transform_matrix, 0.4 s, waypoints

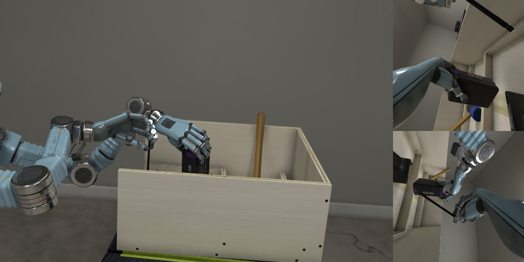R 664 59 290, 78 -45 -43, 61 72 33, 2, tips 16 81 126, 24 99 127, 7 99 127, -11 95 122, -28 97 106. L 800 201 217, 50 29 -82, -68 72 -16, 62, tips 17 -51 129, 25 -130 128, 6 -130 128, -12 -130 123, -28 -127 106. Camera 844 -1380 766, -2 96 -28, 100 4 6
right matrix: -0.162 0.606 0.779 0.664 0.524 0.722 -0.453 0.059 -0.836 0.335 -0.434 0.290; gripper: 0.002; thumb: 0.016 0.081 0.126; index: 0.024 0.099 0.127; middle: 0.007 0.099 0.127; ring: -0.011 0.095 0.122; little: -0.028 0.097 0.106
left matrix: -0.539 -0.676 0.502 0.800 -0.634 0.718 0.287 0.201 -0.555 -0.163 -0.816 0.217; gripper: 0.062; thumb: 0.017 -0.051 0.129; index: 0.025 -0.130 0.128; middle: 0.006 -0.130 0.128; ring: -0.012 -0.130 0.123; little: -0.028 -0.127 0.106

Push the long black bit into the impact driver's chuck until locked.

right matrix: -0.198 0.626 0.754 0.641 0.595 0.688 -0.415 0.049 -0.779 0.367 -0.509 0.304; gripper: 0.000; thumb: 0.016 0.086 0.124; index: 0.024 0.095 0.126; middle: 0.007 0.099 0.126; ring: -0.011 0.094 0.122; little: -0.028 0.098 0.106
left matrix: -0.698 -0.488 0.524 0.785 -0.497 0.857 0.137 0.130 -0.517 -0.165 -0.840 0.173; gripper: 0.047; thumb: 0.016 -0.065 0.128; index: 0.024 -0.116 0.128; middle: 0.006 -0.123 0.127; ring: -0.011 -0.125 0.122
